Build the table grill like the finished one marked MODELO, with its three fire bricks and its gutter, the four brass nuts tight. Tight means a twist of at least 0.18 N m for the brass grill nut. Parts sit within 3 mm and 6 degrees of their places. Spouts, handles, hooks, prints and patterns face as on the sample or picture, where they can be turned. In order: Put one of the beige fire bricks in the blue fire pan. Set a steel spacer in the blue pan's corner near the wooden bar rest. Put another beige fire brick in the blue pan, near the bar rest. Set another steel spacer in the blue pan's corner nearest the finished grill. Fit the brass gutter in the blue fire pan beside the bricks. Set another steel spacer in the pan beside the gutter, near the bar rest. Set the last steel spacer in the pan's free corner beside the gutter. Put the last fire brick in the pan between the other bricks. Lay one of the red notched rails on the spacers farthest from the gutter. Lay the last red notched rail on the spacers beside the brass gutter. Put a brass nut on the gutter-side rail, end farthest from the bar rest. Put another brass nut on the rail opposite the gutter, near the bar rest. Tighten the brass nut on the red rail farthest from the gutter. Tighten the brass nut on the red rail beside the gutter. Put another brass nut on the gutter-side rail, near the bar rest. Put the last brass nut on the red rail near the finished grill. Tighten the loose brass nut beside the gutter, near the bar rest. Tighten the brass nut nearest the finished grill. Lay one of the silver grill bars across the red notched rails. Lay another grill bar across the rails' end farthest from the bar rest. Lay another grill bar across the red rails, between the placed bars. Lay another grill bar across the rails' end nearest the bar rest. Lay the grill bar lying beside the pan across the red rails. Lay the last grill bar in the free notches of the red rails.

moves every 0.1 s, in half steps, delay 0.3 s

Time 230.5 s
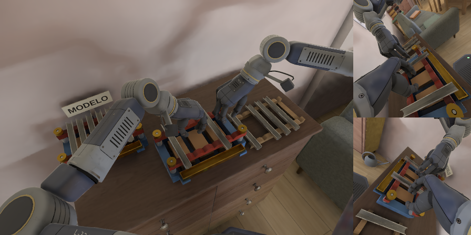C552 R538639359495600498410495457026t515526624i524566626m507567626r490541562l478540557e635599360 L509637344503600500410503457025t515473624i524433625m506433625r490461564l478461558e443590267

R590528540r500500502e542510456 L595502541499498504500e558486582
R590528540e535508461 L595504541e567490576
R590528540500498498500r500499501e528504465 L594518539502498502500e569500568
R590530538r500499501e523502470 L583542534e569514558
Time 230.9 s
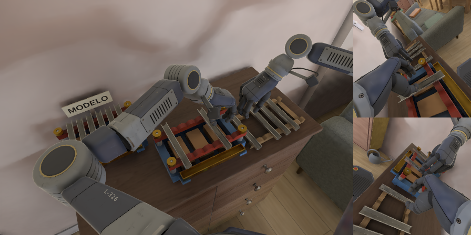C552 R559646368495600498410495457026t515526624i523567626m507567626r490541564l478540559e649603349 L531637354500600499410500457026t515474624i524433625m506433625r490460566l479461559e452587286

R588530538e518502475 L557568522500500502500e555530539
R580528536e512502482 L530584511500500502500e539540519
R558526525e506502491 L510576502502500502500
R534524513500498498500 L500554498
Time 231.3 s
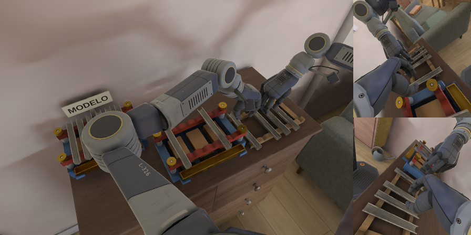C552 R579653377496600498410495456026t515526624i523567626m507567626r490540566l478540559e656605339 L551644362498600498410497456026t515474624i524433625m506433625r490460566l479461559e468586301

R515514505 L499528496
R504504499
hold
hold
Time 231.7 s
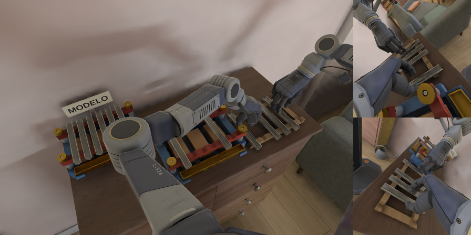C552 R591659382496600498411495455026t515526624i523567626m507567626r490540566l478540559e658605336 L553659363496600498410496456026t515474624i524433625m506433625r490460566l479461559e474594304

R498498498 L498498498
hold
R497498497
R497496497
hold
R498498498
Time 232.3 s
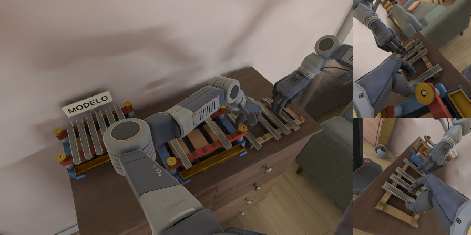C552 R591659382496600498411496455026t515526624i523567626m507567626r490540566l478540559e658606336 L553659364496600498410496456026t515474624i524433625m506433625r490460566l479461559e474594304

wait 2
R499510496 L499510496500498500500
R497520495 L497520495
R498522498 L497522497
R498518498 L498518498
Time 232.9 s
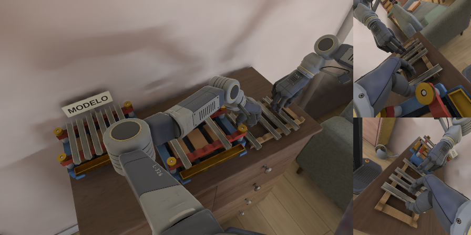C552 R591659383496600498411496455026t515526624i523567626m507567626r490540566l478540559e658606336 L553659364496600498410496456026t515474624i524433625m506433625r490460566l479461559e474594304

L501510496
R501502496
hold
hold
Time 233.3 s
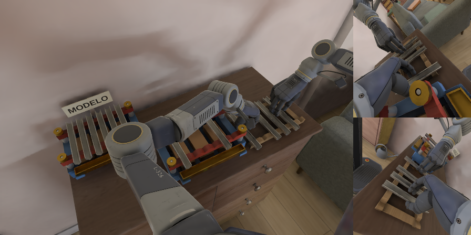C552 R590663382496600498411496455026t515526624i523567626m507567625r490540566l478540559e657608336 L553663363496600498411496455026t515474624i524433625m506433625r490460566l479461559e474597303

hold
Rm499502500
L498498498
L497498497
Rm500502501
hold
Rm500503501
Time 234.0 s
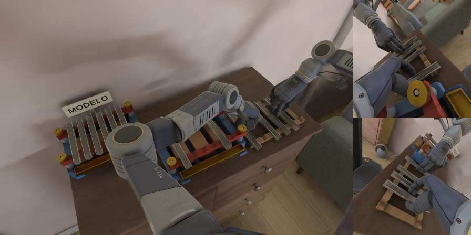C552 R591664382496600498411496455026t515526624i523567626m506566625r490540566l478540559e657608336 L553664363496600498411496455026t515474624i524433625m506433625r490460566l479461559e474597303

hold
Rt500505500i500495500m500497501 Lt500497500i500503500m500504500
L500500498
Rt500505500i500494500m500496500 L500502498i500504500m500504500
Rt500499500i500494500m500494500 Lt500497500i500504500m500499500
Ri500499500m500494500
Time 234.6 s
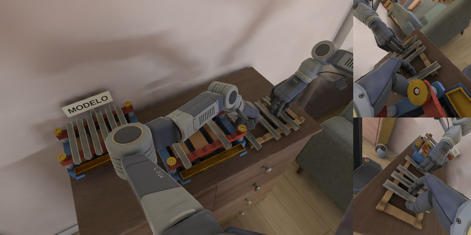C552 R591664382496600498411496455022t515528624i523565626m506565625r490540566l478540559e657608336 L553664363496600498411496455023t515472624i524434625m506435625r490460566l479461559e474597303

R498500498t500502499i500498499m500499499 L499498496t500497500i500504500
R500502498t501509498i500497498m500499498r500500499 Lt500499500i499501500m500503500
Rt501515496i499494498m500497497r500500497l501500498 Lt501494498i499504498m500506498r500500498l500500498
Rt501516496i499493498m500495498 Lt501488497i499506498m500508498r500500497
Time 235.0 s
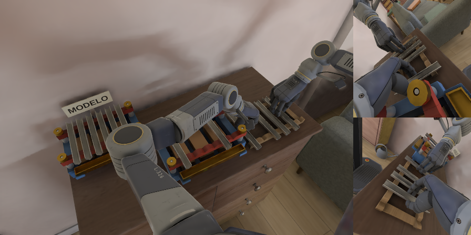C552 R590664382496600498411496455018t515528625i524561626m506561626r490540566l478540559e657608336 L553664363496600498411496455019t515470624i524437625m506435625r490460566l479461559e474598303

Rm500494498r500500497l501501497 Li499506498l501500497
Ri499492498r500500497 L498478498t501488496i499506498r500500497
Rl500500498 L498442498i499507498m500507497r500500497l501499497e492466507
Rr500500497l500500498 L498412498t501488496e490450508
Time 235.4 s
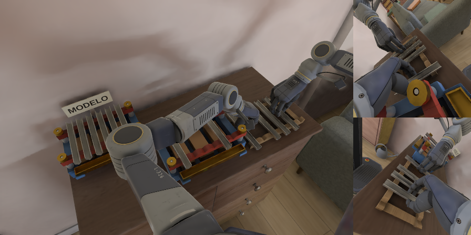C552 R590664382496600498411496455016t515531624i524562625m506562625r490540564l479540558e657608336 L553664363496600498411496455017t515469624i524438625m506437625r490460564l479461558e474597303

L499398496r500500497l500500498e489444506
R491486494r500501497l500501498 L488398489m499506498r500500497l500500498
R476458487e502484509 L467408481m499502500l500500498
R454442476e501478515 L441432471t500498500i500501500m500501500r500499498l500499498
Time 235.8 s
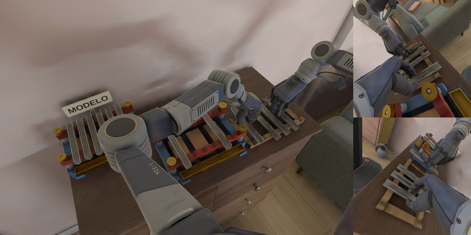C552 R590664382496600498411496455015t515531624i524561626m506562625r490540560l479540555e657608336 L552650363496600498411496455010t515465623i523440624m507440624r490460561l479460555e472591304

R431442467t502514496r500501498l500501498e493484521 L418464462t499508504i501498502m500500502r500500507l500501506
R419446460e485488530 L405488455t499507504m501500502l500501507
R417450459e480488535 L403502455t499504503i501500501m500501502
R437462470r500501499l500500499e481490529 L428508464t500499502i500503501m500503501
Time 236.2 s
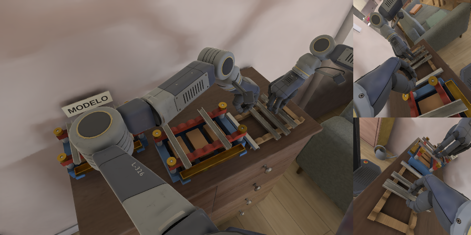C552 R585657380496600498411496455016t515531624i524561626m506562625r490541558l478541553e657605337 L545634360496600499411496455000t516457620i523444623m506444623r490460558l479460553e465581300

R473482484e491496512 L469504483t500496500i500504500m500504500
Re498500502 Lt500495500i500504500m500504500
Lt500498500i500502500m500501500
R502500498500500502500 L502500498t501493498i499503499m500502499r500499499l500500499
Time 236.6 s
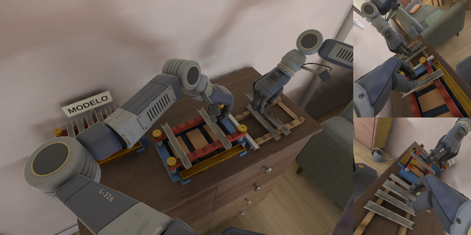C552 R568646372497600498411496455016t515531624i524561626m506562625r490542556l478542551e654603344 L525633351497600499411497455002t515462625i524444625m506446625r490460566l479461560e452583286

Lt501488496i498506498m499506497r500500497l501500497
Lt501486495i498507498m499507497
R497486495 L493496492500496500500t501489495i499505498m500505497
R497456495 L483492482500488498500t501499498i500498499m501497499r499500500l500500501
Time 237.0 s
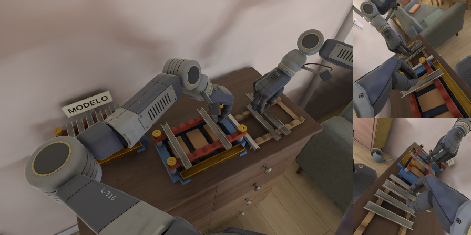C552 R568647372496600498411495455016t515531624i524561626m506562625r490542556l478542551e654603344 L526633352496600498411496455000t515458624i523448625m506448625r490460565l479461559e451583285

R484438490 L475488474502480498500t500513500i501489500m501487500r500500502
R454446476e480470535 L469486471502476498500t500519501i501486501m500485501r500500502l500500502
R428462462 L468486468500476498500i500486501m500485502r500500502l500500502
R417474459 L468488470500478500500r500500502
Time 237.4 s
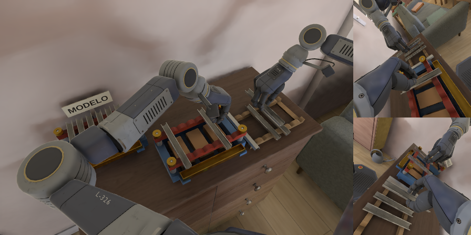C552 R567641372496600498411495455016t515531624i524561626m506562625r490542556l478542551e654601344 L523632350497600498414497449000t515457623i523447625m507448624r490460563l479461557e450583283

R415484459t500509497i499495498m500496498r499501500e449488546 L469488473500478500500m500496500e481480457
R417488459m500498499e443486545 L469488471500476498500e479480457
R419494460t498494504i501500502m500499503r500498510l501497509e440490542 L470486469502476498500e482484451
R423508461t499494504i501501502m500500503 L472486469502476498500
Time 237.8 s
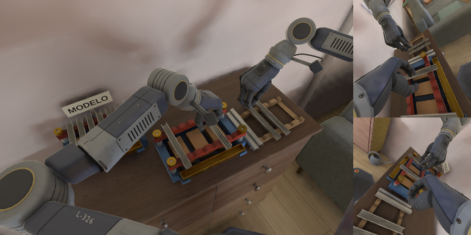C552 R551633365496600498411496455000t517543621i523555624m506556623r490542556l478542551e647597353 L516630344498600499424498435028t515474624i523432625m507432626r490460566l479461559e444580273

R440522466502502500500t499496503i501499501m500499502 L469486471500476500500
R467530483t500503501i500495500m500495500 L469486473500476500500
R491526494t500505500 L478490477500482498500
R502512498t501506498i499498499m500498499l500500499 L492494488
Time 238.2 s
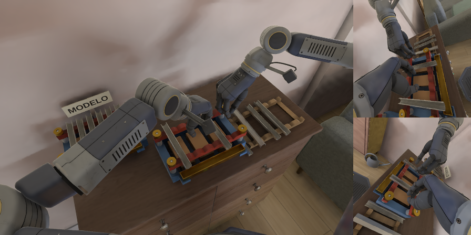C552 R535633358496600498411496455001t515539624i524555625m506555625r490540563l479539557e634595362 L510627338499600499436499423029t515475624i523432626m507431625r490460566l479461560e440576262

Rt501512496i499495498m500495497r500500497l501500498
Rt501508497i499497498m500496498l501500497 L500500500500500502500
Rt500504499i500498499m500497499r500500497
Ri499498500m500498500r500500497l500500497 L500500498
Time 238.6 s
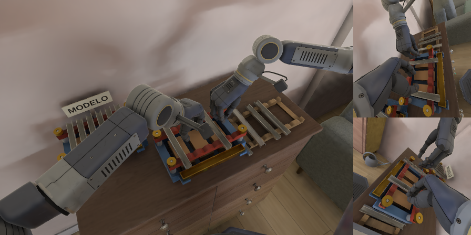C552 R531638356496600498410496456000t515542624i523551625m506552625r490540566l479539559e631597363 L505625334500600500446500416029t515475624i523432626m507431625r490460566l479461560e438575255

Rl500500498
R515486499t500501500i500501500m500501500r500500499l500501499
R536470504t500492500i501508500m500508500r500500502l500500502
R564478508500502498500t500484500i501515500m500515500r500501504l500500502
